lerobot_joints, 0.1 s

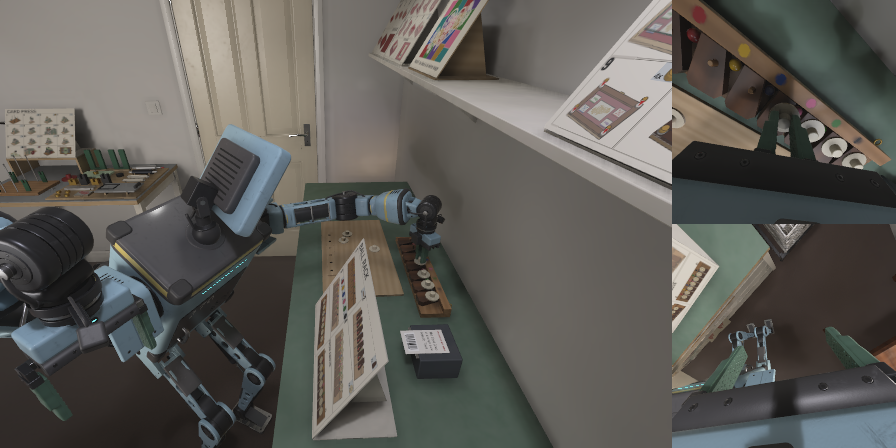R joints 33 136 30 91 140 -109 23, 376 -381 385, 0 0 -100, 0 -100 0, 110. L joints 122 53 -74 56 -99 102 56, 604 523 72, -1 0 -100, 81 -59 -1, 16. Torso joints 308. Base. Camera 794 -489 793, -41 76 -51, 88 47 0
{"right_j1.pos": 33.0, "right_j2.pos": 135.7, "right_j3.pos": 30.1, "right_j4.pos": 91.0, "right_j5.pos": 139.7, "right_j6.pos": -109.3, "right_j7.pos": 23.1, "right_grip.pos": 100, "left_j1.pos": 121.9, "left_j2.pos": 53.1, "left_j3.pos": -74.0, "left_j4.pos": 55.7, "left_j5.pos": -99.3, "left_j6.pos": 102.1, "left_j7.pos": 55.5, "left_grip.pos": 15, "t1.pos": 307.9, "forward.pos": 0.0, "left.pos": 0.0, "turn_left.pos": 0.0}

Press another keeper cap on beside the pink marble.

{"right_j1.pos": 33.0, "right_j2.pos": 135.7, "right_j3.pos": 30.1, "right_j4.pos": 91.0, "right_j5.pos": 139.8, "right_j6.pos": -109.3, "right_j7.pos": 23.1, "right_grip.pos": 100, "left_j1.pos": 121.9, "left_j2.pos": 53.2, "left_j3.pos": -74.0, "left_j4.pos": 55.9, "left_j5.pos": -99.4, "left_j6.pos": 101.9, "left_j7.pos": 55.6, "left_grip.pos": 0, "t1.pos": 307.9, "forward.pos": -0.1, "left.pos": 0.0, "turn_left.pos": 0.0}
